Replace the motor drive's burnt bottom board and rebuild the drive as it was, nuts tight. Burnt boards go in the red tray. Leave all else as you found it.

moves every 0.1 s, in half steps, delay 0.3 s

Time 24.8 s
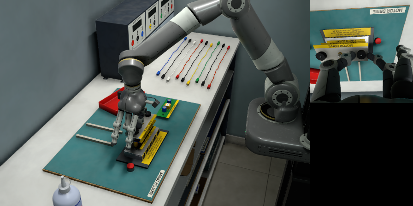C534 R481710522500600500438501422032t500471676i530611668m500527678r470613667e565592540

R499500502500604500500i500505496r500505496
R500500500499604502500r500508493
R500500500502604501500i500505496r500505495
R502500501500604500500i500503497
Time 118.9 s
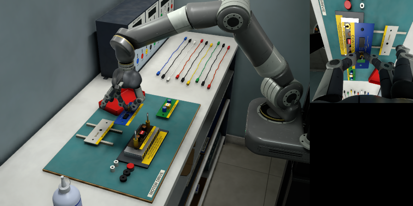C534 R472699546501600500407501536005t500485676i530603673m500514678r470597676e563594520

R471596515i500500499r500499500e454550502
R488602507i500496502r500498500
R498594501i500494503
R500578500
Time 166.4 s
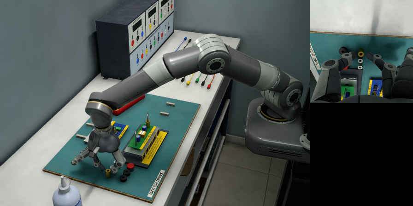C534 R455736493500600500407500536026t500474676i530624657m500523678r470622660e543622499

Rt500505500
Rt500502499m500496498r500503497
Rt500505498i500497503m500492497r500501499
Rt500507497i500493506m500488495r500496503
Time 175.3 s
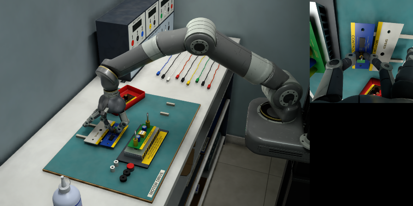C534 R456734553500600500406500534007t500484676i530623658m500514678r470623658e539618527

R500462500i500492506r500492506
R500432500i500492505r500492505
R502408499i500492505r500492505
R509396496i500492505r500492505
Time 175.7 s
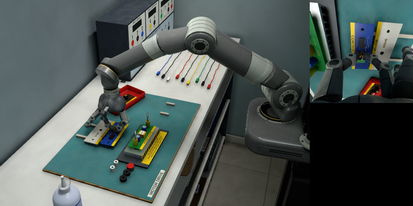C534 R456730553500600500406500534005t500485676i530613666m500514678r470613666e540616527

R521398491500500500500i500492505r500492505e541454488
R543412479i500492505r500492504
R565434466500502500500i500492504r500492504
R577462461
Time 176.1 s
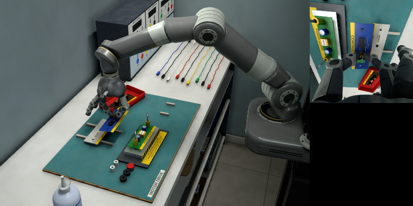C534 R459708553500600500406500534005t500485676i530604672m500514678r470604672e548606525

R582488460501502498500
R577504461i500498501r500498501
R568510465499502498500
R550514477
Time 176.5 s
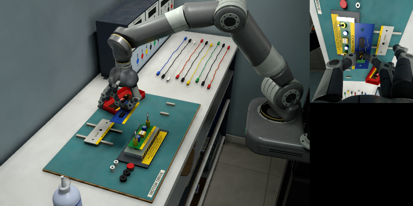C534 R473699546499600500406499535005t500485676i530596675m500514678r470596675e560595523

R533518486
R515514492
R503504497501500498500
hold
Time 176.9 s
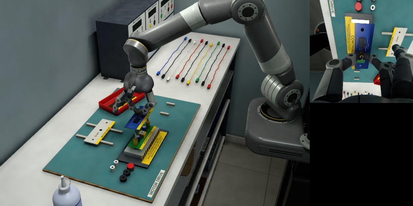C534 R487702539499600500407499536005t500485676i530595676m500514678r470595676e573588521

hold
hold
R500508500
R500514500
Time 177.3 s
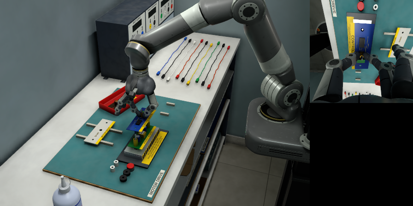C534 R487702539500600500407500536005t500485676i530595676m500514678r470595676e573588521

R500516500
R500512500
hold
hold
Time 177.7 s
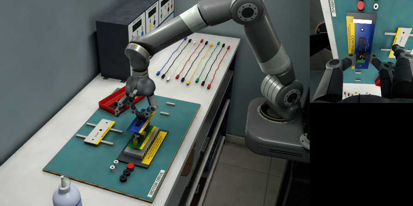C534 R487705539500600500407500536005t500485676i530595676m500514678r470595676e572588520

hold
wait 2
R502512501
R502526499
R502536499
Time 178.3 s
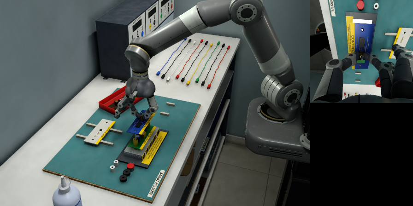C534 R487706539500600500407500536005t500485676i530595676m500514678r470595676e571589520

R500536500
R500536500
R502522499
R502508501
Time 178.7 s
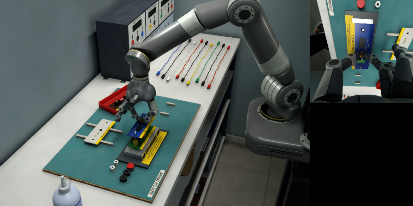C534 R487712539500600500407500536005t500485675i530595676m500513678r470595676e568590520

hold
hold
hold
hold
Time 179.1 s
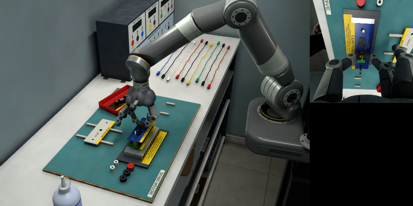C534 R487715539500600500407500536005t500485675i530595676m500513678r470595676e567591520

Rt500504499m500494498
R502498501t500499500m500499500
Rt500498500m500501500
R500496500t500497500m500503500
R500490500t500497500m500504500
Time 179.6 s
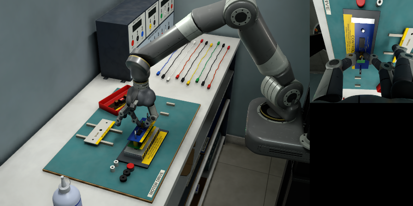C534 R487715539500600500407500536006t500484676i530595676m500514678r470595676e567591520

R500482500t500501500m500500499
R500468500t500493500i500511494m500507500r500511494
R497458495t500493500i500519490m500507500r500517491
R484456477t500493500i500520488r500517490
